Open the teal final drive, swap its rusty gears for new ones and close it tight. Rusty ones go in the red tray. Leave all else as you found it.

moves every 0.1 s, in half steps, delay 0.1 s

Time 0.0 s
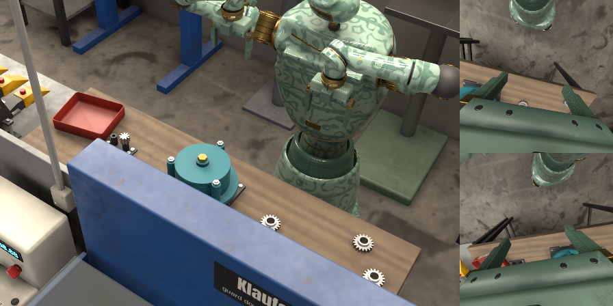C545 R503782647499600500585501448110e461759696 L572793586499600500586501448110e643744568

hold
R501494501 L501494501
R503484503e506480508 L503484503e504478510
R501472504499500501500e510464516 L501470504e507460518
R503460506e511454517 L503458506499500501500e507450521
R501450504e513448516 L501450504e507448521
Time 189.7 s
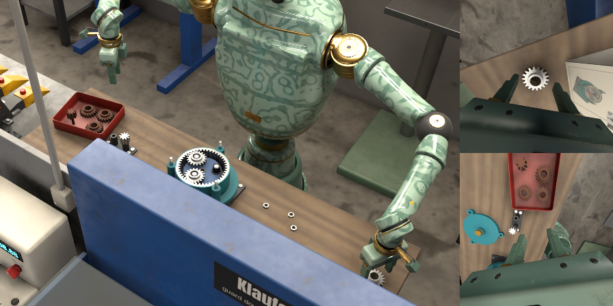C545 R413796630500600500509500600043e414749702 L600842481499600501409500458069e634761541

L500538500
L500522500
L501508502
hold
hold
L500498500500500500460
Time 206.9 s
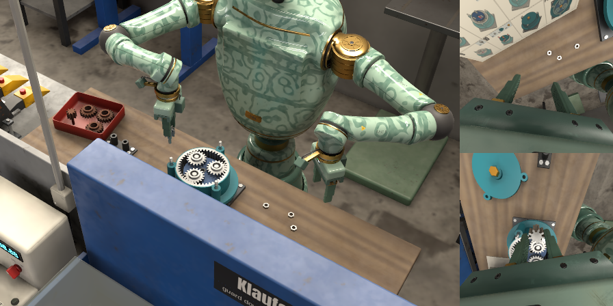C545 R461799573500600500523500597031e417760628 L562797517500600500472500596063e631752538

R571498451
R567498453
R561498457
R543500471
R525504483
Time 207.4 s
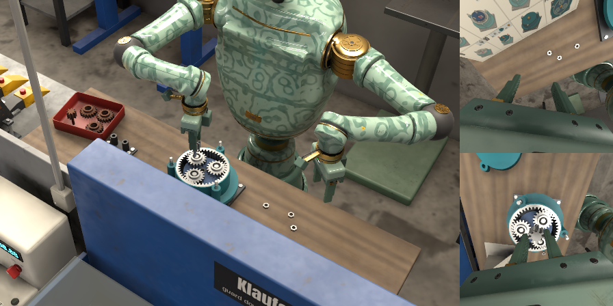C545 R480799560500600500523500597031e431758611 L562797517500600500472500596063e631752538

R513508491
R507512496
R502510499500498500500
hold
R501498502
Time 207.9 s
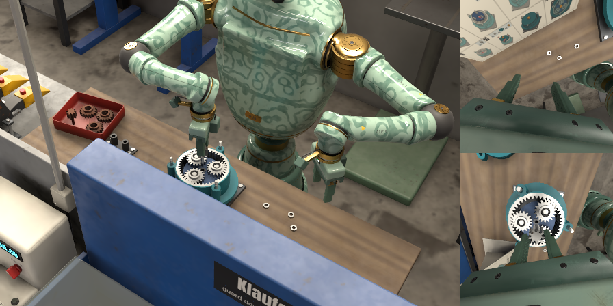C545 R484802557500600500523500597031e434760608 L562797517500600500472500596063e631752538

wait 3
R498498501
hold
R499498503
hold
hold
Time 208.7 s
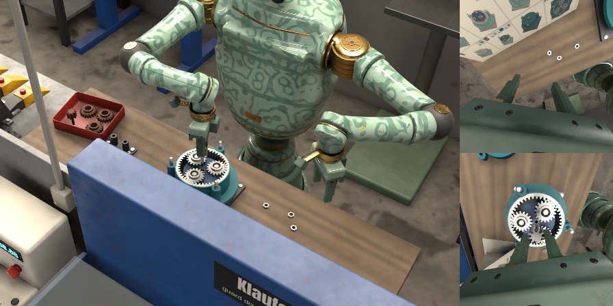C545 R484802558500600500523500597031e434760608 L562797517500600500472500596063e631752538

hold
R500514500500494500500
R500528500500488500500
R500532500
R500528500498496501500
R500522500
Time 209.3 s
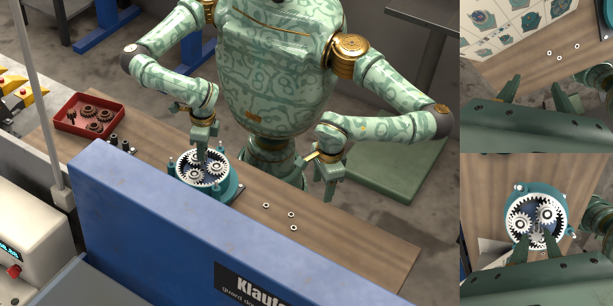C545 R484807557500600500517500598031e434762609 L562797517500600500472500596063e631752538

R499514503
R499508503
hold
hold
hold
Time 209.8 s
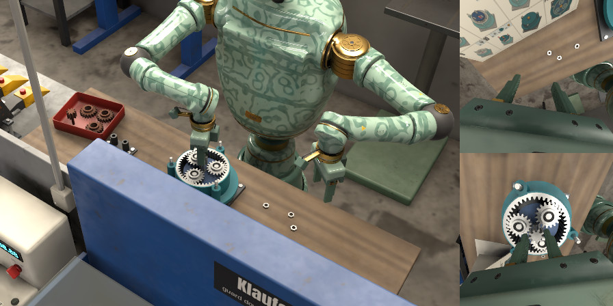C545 R484810557500600499517501599031e434765609 L562797517500600500472500596063e631752538

R500512500
R498524501
R498524501
R498516501
R498508501
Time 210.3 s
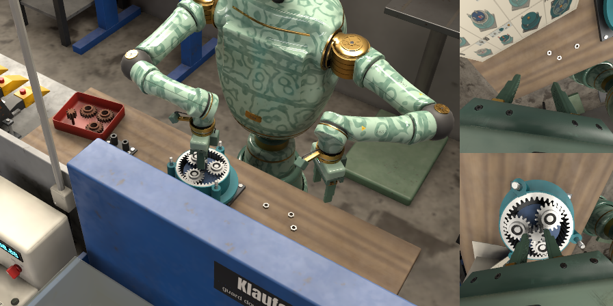C545 R484815557500600499516501599031e434767610 L562797517500600500472500596063e631752538

hold
hold
R500502500
R500504500500500500510
R498504501
hold
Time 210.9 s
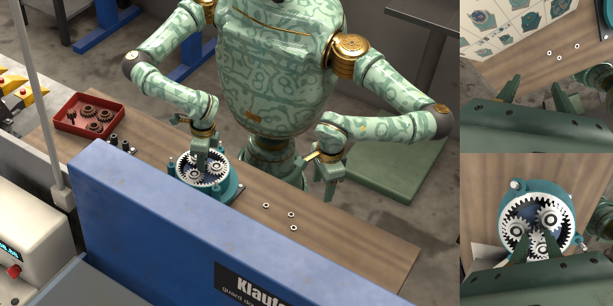C545 R484816557500600499516501599041e434769610 L562797517500600500472500596063e631752538

hold
R501498502
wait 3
R498482501
R496464501500498500500
R487462502500490500500
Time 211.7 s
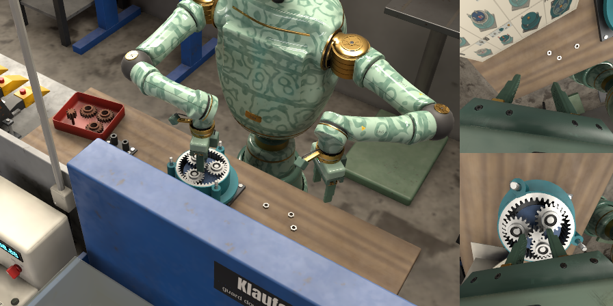C545 R483815558500600499517501599041e434768610 L562797517500600500472500596063e631752538

R473470503501482502503
R457482504500474500500
R443490504500464500504
R421492504500450500500
R402494505500438500500
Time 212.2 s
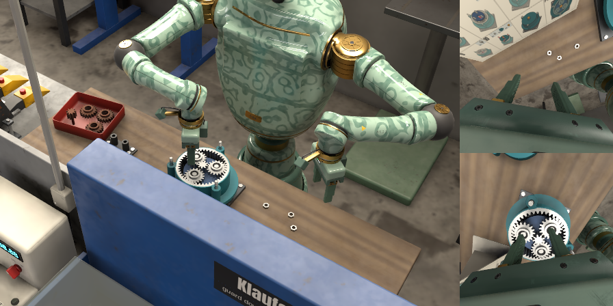C545 R474808558500600499496501600048e428761614 L562797517500600500472500596063e631752538

R395506507500434500500
R396518506500436500500
R401536506500438500500
R402552505500438500503
R401564506499436503500
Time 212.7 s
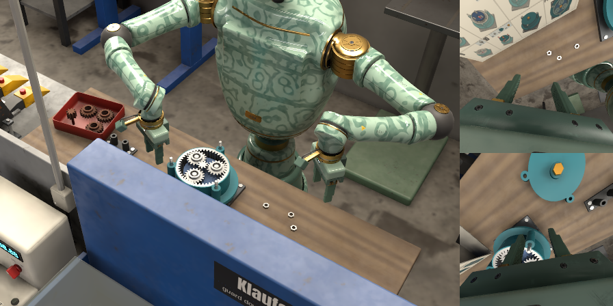C545 R447812559500600500441500580048e418756626 L562797517500600500472500596063e631752538

R399568507498434501500
R402568507498436501500
R408562506498442501500
R428548504498454501500
R452532503499468503500
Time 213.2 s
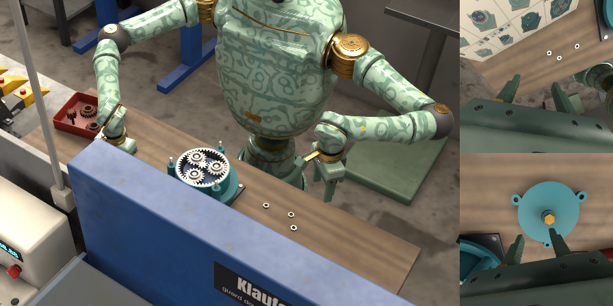C545 R420830561501600500406501534051e415761632 L562797517500600500472500596063e631752538

R477516501499484503500
hold
R502500499
R501500502500500500500
hold
R501502502
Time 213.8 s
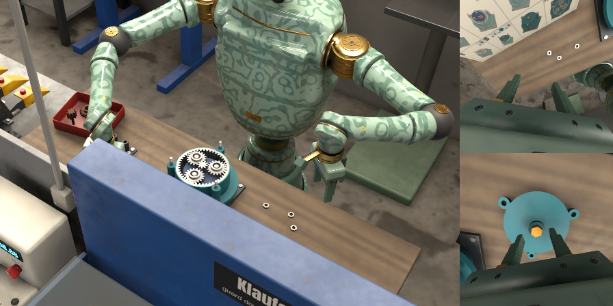C545 R413835561500600500402500519051e416763632 L562797517500600500472500596063e631752538

R500520500
R500538500
R501544502
R501540502
R498522501
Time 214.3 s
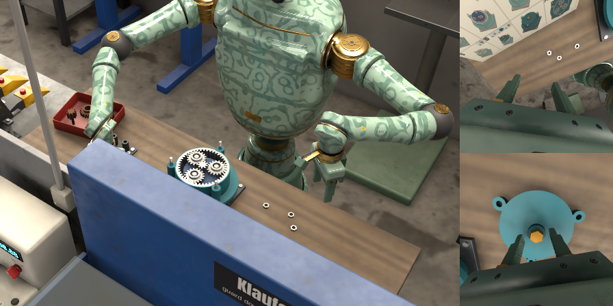C545 R413842561500600500402500519051e417766631 L562797517500600500472500596063e631752538

hold
hold
R501498502500500500460
R501500502500500500460
R500500500500500500464
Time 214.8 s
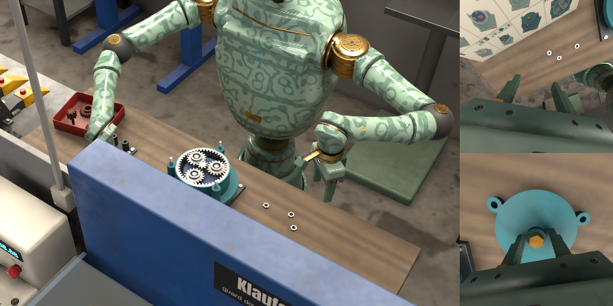C545 R413845561500600500402500519036e418768631 L562797517500600500472500596063e631752538

hold
hold
hold
R500472500
R500444500
R501412497
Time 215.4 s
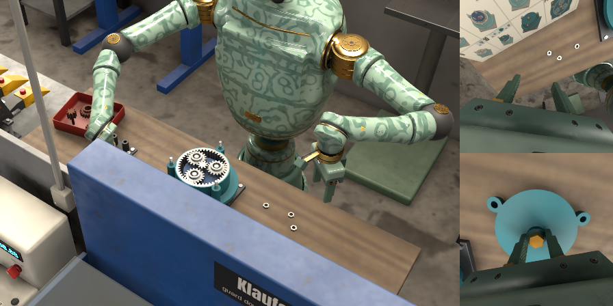C545 R413843562500600500402500519035e417767631 L562797517500600500472500596063e631752538

R503392501
R504390499
R502396499
R506402498
R516406499
